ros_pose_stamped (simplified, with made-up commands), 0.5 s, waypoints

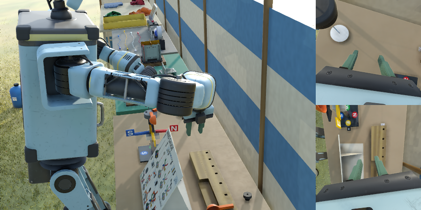R 416 -164 939, -1 31 -95, 100 3 0, 36. L 476 308 824, 49 -10 -87, -17 -98 2, 60. Base. Camera -43 -1413 1644, 23 88 -41, 96 -28 -7
right_pose: {position: {x: 0.4161, y: -0.1639, z: 0.9389}, orientation: {x: -0.688, y: -0.709, z: -0.109, w: 0.112}}
right_gripper: {position: 0.0361}
left_pose: {position: {x: 0.4764, y: 0.3077, z: 0.8243}, orientation: {x: 0.963, y: -0.081, z: 0.255, w: 0.031}}
left_gripper: {position: 0.0596}
base: {forward: 0.0000, left: 0.0000, turn_left: 0.000}

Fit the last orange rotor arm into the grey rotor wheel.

right_pose: {position: {x: 0.4309, y: -0.2533, z: 0.9103}, orientation: {x: -0.867, y: -0.476, z: -0.134, w: 0.070}}
left_pose: {position: {x: 0.4763, y: 0.3077, z: 0.8240}, orientation: {x: 0.963, y: -0.081, z: 0.255, w: 0.031}}
